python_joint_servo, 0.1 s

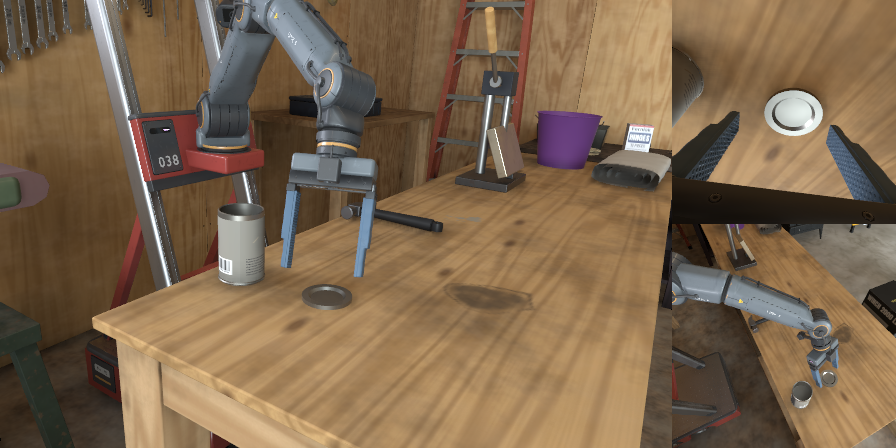R joints 30 46 69 -18 48 50, 755 -464 800, 13 -35 -93, 94 34 1, 103. Torso joints 458. Camera 1164 -1081 1101, -51 81 -30, 84 55 5
arm.servo_j([0.531, 0.808, 1.212, -0.320, 0.845, 0.876])
arm.gripper.move(0.103)
torso.move(0.458)

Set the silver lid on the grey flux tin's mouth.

arm.servo_j([0.531, 0.860, 1.164, -0.321, 0.842, 0.877])
